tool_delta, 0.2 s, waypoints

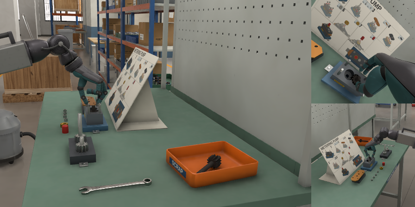R -222 288 1085, 0 100 0, 96 0 29, 30, tips 15 25 122, 24 70 123, 6 70 123, -8 31 79, -18 32 70. Base. Camera 388, 1 26 97, 100 -3 0

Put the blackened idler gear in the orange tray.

R500499507500500500492t500505500i499494500m500495500r500500500l500500501 B500500500
